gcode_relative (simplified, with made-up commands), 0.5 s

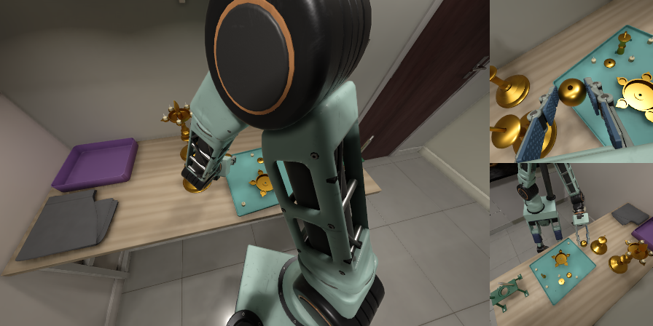R 416 324 972, 75 2 -66, 3 -100 0, 49. Base. Camera -6 151 1504, 61 13 -78, 21 -98 0

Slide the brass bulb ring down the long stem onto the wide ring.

G91 G1 X-22.7 Y110.0 Z37.9 A0.3 B-0.2 C12.6 S39.2
